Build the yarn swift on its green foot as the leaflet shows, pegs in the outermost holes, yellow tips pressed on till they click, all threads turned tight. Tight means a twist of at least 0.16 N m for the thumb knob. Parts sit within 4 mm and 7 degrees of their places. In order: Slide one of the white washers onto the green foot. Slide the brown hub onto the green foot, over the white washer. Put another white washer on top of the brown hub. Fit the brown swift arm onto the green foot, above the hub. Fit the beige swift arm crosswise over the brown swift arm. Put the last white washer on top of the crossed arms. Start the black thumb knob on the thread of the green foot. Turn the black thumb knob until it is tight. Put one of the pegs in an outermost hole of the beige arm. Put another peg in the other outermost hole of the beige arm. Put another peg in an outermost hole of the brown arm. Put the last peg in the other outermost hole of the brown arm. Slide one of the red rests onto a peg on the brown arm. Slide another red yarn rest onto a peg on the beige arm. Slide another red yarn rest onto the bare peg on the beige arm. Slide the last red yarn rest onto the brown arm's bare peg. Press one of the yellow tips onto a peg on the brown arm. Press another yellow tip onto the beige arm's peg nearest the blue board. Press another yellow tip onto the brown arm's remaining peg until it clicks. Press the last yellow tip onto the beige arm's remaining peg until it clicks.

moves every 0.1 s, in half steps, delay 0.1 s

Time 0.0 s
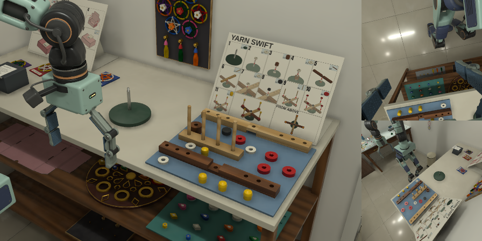C532 R448633431499600500414499551138e365534432

hold
B503498500
B512493500
B524485500
B535479500
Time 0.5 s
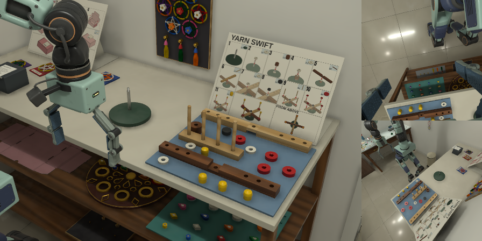C532 R451633433499600501414499551138e367534433

B544474500
B550470500
B553468500
B553468500
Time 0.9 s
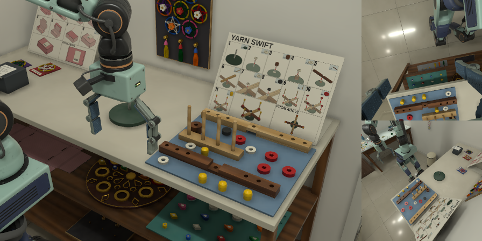C532 R471633444499600500414499551138e386534443

B550470500
B543474500
B534479500
B524485500
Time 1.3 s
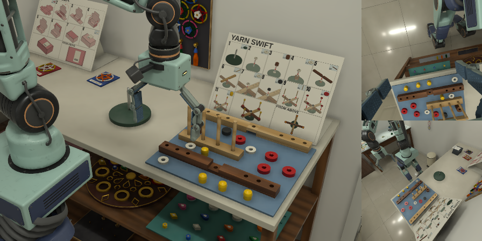C532 R493633455499600500414499551138e408534455

B512493500
hold
hold
hold
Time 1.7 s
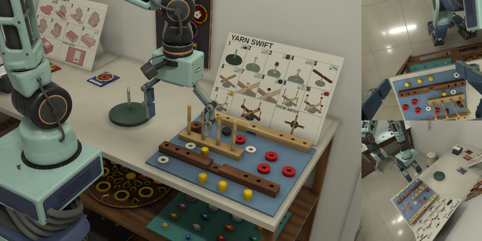C532 R497633458499600500414499551138e415534459

hold
hold
R502500504500500500460
R515498519500500500460
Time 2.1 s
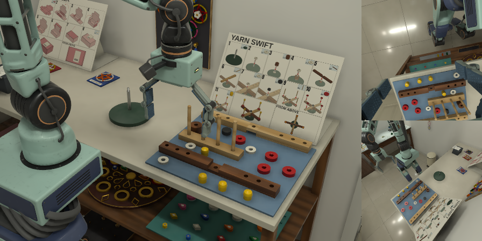C532 R497633458499600500414499551138e415534458

R533498540500500498460
R552510561498498498460
R563524576498496498460
R570534586500496500460
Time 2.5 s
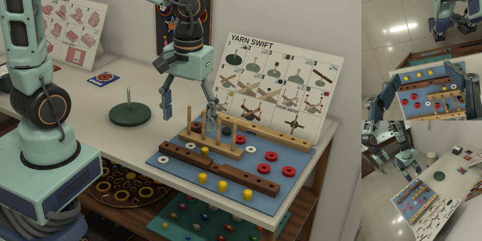C532 R505634467500600499413500550094e421533465

R570536586502498500460
R567534582502498500500
R567534582502496498500
R570534584502496498500
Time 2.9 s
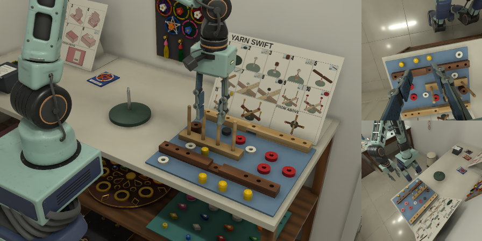C532 R520642486499600500412499548046e438536483

R570534584502496498500
R570534584502496498500
R567534582500496498500
R568534584
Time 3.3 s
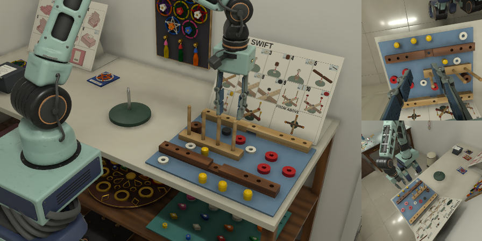C532 R535649504499600500411499546046e453545497

R570536584502496498500
R567542578
R561554572502498498500e555566545
R550574561502498498500e549568541
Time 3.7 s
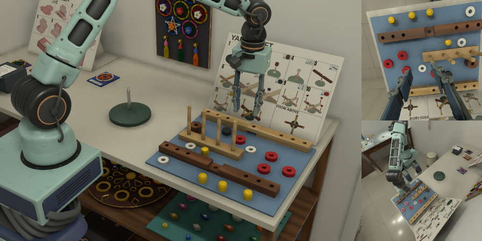C532 R549658521499600500410499543046e466557508

R537590544502498498500
R522600523
R511604509
R504588502
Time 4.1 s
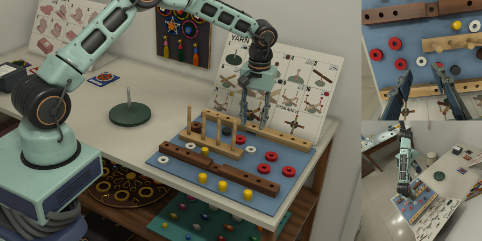C532 R556678530499600500410499543046e477572515

R500566498
R500534498
hold
hold
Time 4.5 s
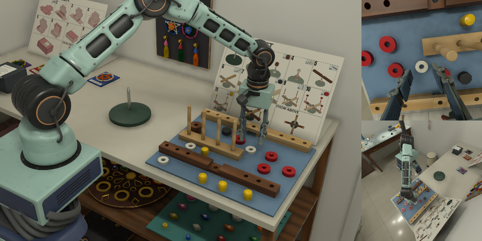C532 R556690530500600500410500543046e480578517

hold
hold
R500520500
R500540500500498500500
R500546500
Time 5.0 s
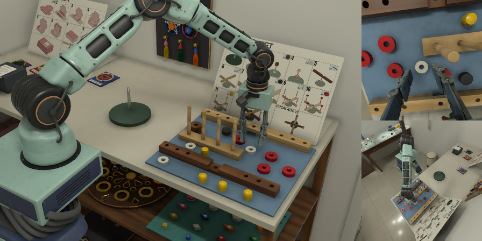C532 R556693530500600500409500542046e481579517

R502536502
R500522500
hold
hold
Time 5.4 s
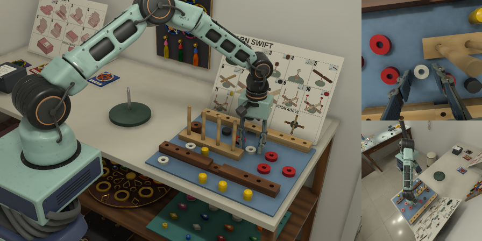C532 R556699530500600500409500542046e483583517

hold
R500500500500500500482
hold
hold
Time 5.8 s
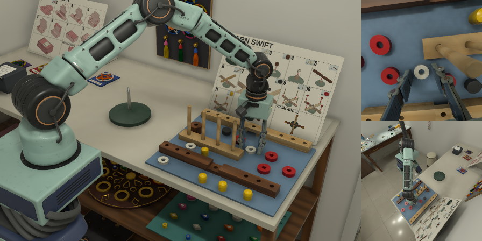C532 R556699530500600500409500542042e483583517

hold
hold
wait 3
R500474502
R498444502
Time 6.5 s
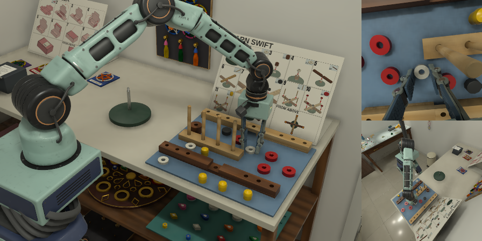C532 R556699530500600500409500542033e483583517

R492414505e470456500
R484402507
R469398518
R454404525
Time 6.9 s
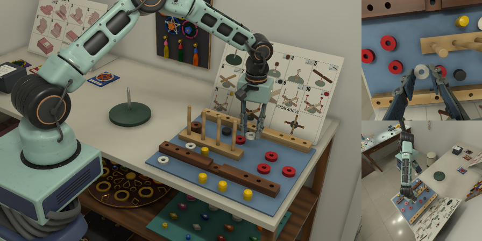C532 R554683531500600501409500542033e477574517

R436422536498500500500
R425440545
R413460552
R407476556
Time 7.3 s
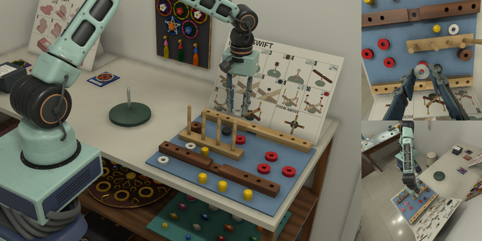C532 R542665538501600500409501542033e463561516

R404490558e435472510
R405498556e439478510
R403502556e440480508
R403500556
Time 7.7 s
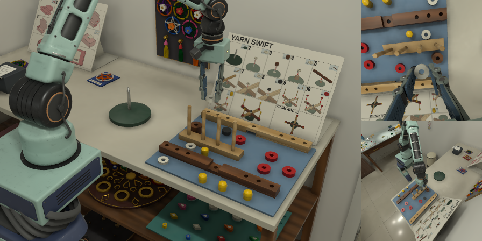C532 R521662550501600500409501542033e449554518

R404500558
R404500558
R401502557
R403500556502500502500
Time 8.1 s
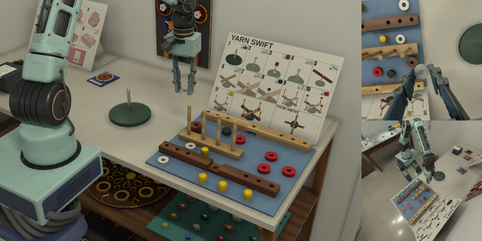C532 R500662562501600499409501542033e437550518

R404500558
R404502558e454498509
R402502559e453502513
R403506556
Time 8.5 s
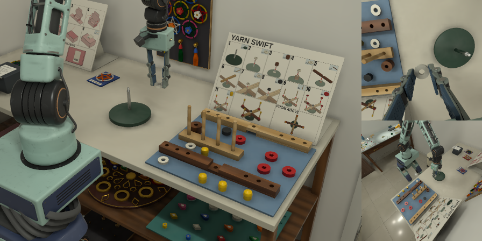C532 R479663574501600500409500542033e427548519

R403512556
R411520552
R432530538
R461534523
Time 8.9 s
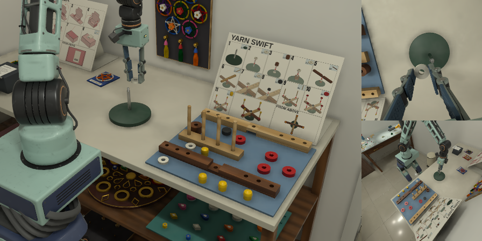C532 R458665586501600500409501542033e418550523

R483524511
hold
hold
hold
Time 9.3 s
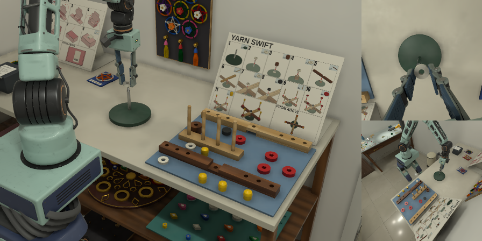C532 R453670589500600500409500542033e416552525

hold
R500500496
R499502490
R501502488
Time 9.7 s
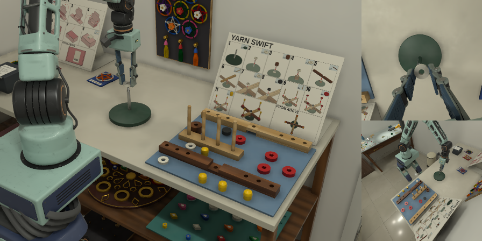C532 R453670589500600500409500542033e417552525

R501504490
R499506492
R500508496
R500508500
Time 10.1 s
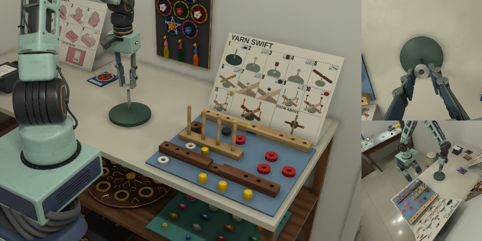C532 R453671587500600500409500542033e417551524

R500510500
R500510500
R500510500
R500510500
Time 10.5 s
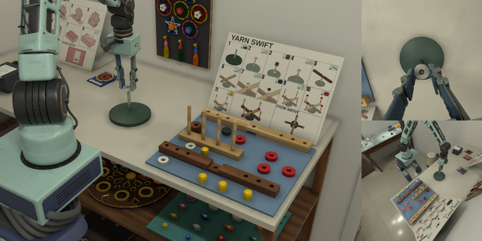C532 R453673587500600500409500542033e417552525

R500510500
R500510500
R498510500
R498506500
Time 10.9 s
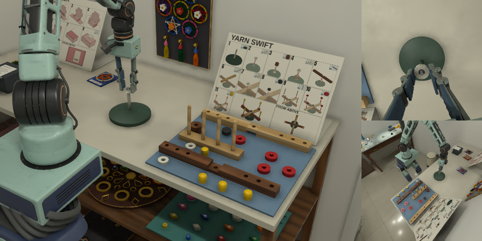C532 R453675587500600500409500542033e417553526

hold
hold
hold
R500520500
R500540500
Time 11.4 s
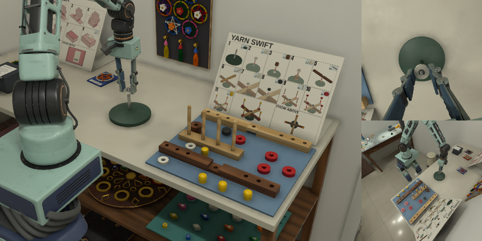C532 R453676587500600500409500542033e417553526

R500558500
R500564500
R500558500
R500544500e501522522
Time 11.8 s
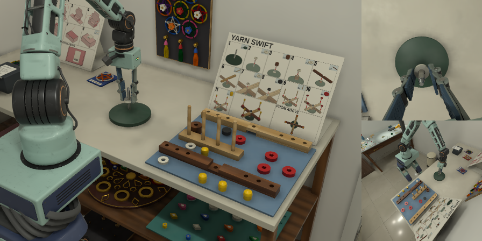C532 R453687587500600500409501542033e418558532

R500528500
R500516500
R500506500
R500502500500500500513
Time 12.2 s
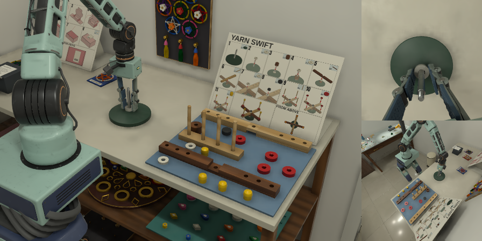C532 R453694587500600500409500542033e419561536

R500500500
hold
hold
hold
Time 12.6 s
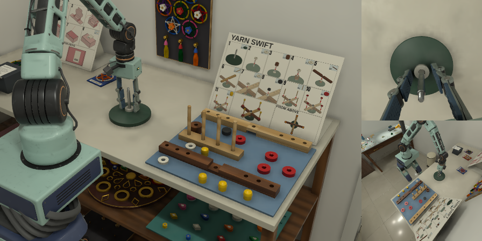C532 R453694587500600500409500542046e419562536

hold
R500474500
R500446500500500500508
R500418500
R504406498
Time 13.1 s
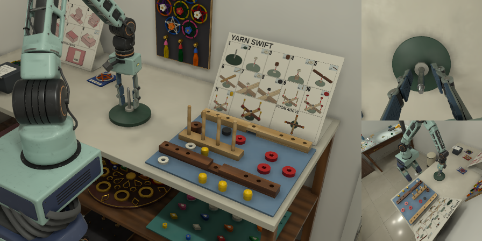C532 R453688587500600500409500542047e418559533

R523410488
R549430477
R574470465
R589506458
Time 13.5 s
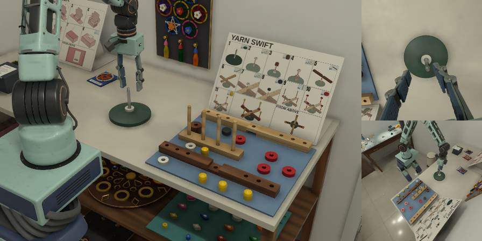C532 R458670584500600500409500542054e419550523

R597522454e543512511
R597524454
R595524456
R597522456
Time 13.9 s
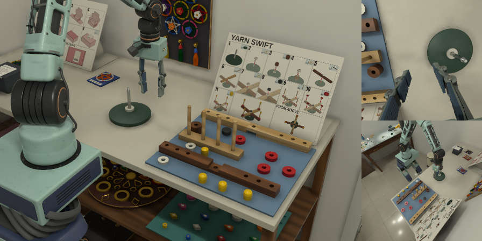C532 R478673575500600500409500542054e428552524

R595522454
R595524454
R593528454
R587534456
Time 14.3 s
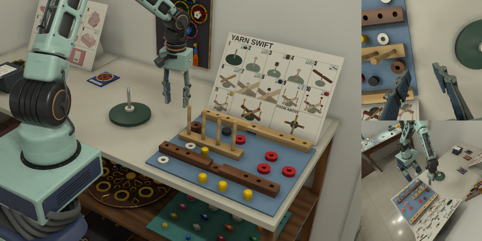C532 R499678566500600500409499542054e441556525

R560542470
R531542486e525528516
R512528495e509518515
Re500506506
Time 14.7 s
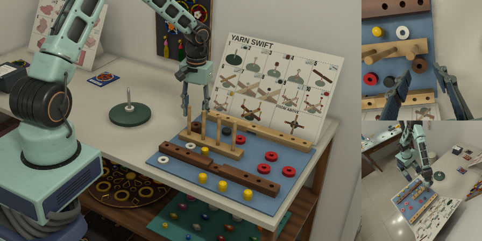C532 R512686559499600500409499542054e451562527

hold
hold
hold
hold
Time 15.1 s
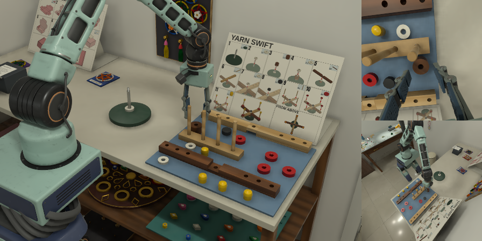C532 R513687559500600500409500542054e451563528

R500522496
R500542494
R500550494
R498540498
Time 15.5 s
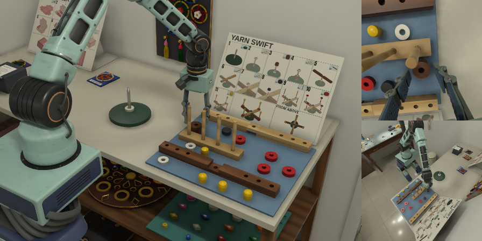C532 R513693558500600500409500542054e453565529

R498522500
R500508500
hold
R500500500500500500481
hold
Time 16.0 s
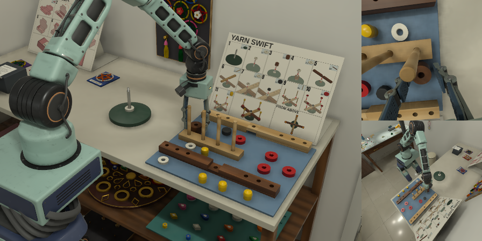C532 R512697558500600500409500542054e455567530

hold
hold
hold
hold
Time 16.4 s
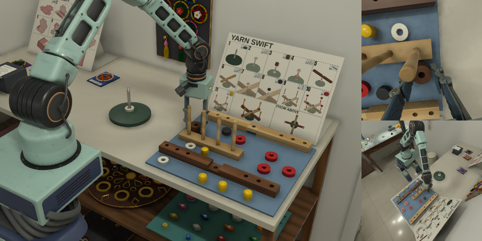C532 R512698558500600500409500542041e455567530

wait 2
R492480505
R479462511
R453450523
R432450534
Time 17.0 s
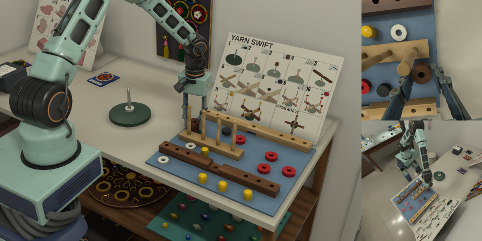C532 R511693559500600500409500542041e452565529

R420450539
R419452541
R419454541
R417456542
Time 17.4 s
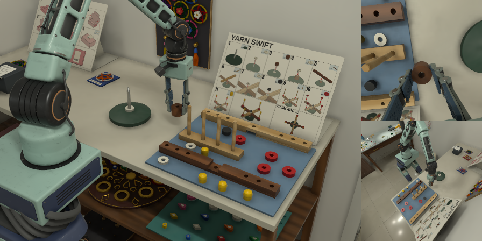C532 R495683567501600500409500542041e439557527

R415456542
R417456542e445482490
R417458542
R417462542
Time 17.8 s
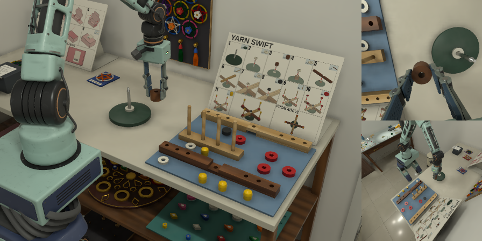C532 R476673575501600500409501542041e427552524

R415466544
R417476542
R438496532
R463514518
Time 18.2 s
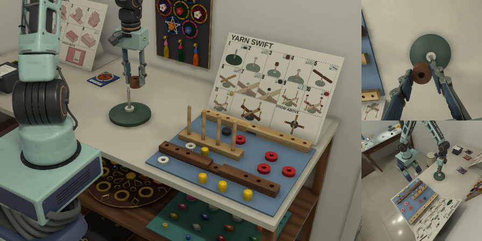C532 R458666584501600500409501542041e418549522

R485516509
hold
hold
hold
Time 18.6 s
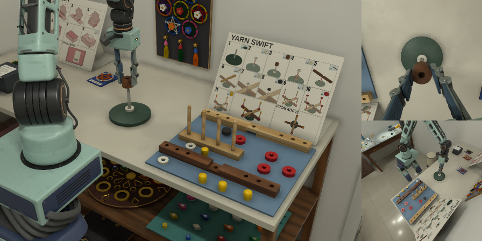C532 R453668587500600500409500542041e416550523

hold
R500504500
R500506500
R500510500
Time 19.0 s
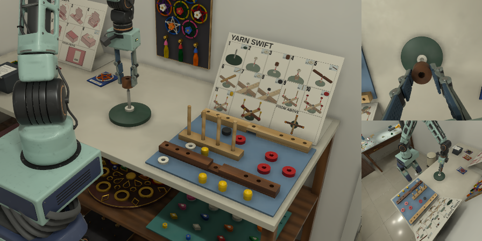C532 R453668587500600500409500542041e416550523

R500510500
R500510500
R500508500
R500510500
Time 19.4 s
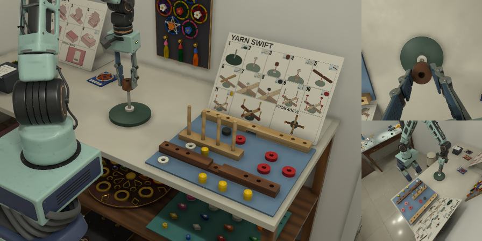C532 R453671587500600500409500542041e416551524

R500510500
R500510500
R500508500
R500510500
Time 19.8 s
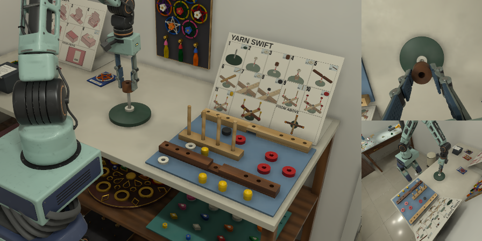C532 R453673587500600500409500542041e417552525

R500510500
hold
hold
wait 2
R500518500
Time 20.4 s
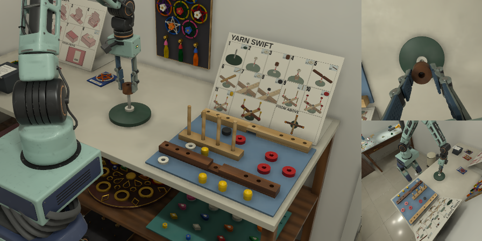C532 R453674587500600500409500542041e417553526

R500536500
R500552500
R500556500e502526530
R500550500e502524526
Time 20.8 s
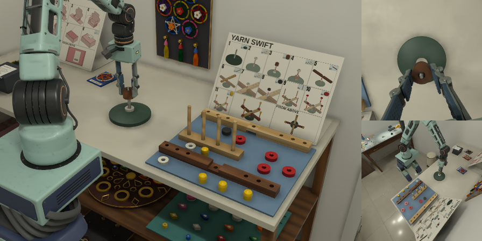C532 R453681587500600500409500542041e418555529

R500538502e503518520
R500524500e503512512
R500514500
R500506500
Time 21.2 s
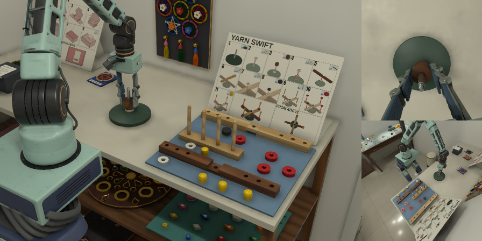C532 R453690587500600500409500542041e418560534

R500502500500500500513
hold
hold
hold
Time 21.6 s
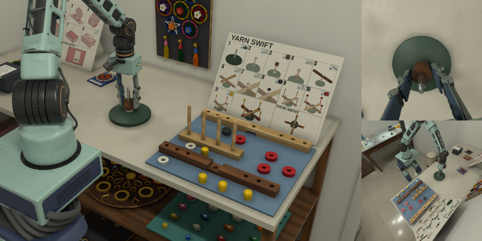C532 R453691587500600500409500542051e418560534

hold
hold
R500476500
R500450500500500500492
R500422500
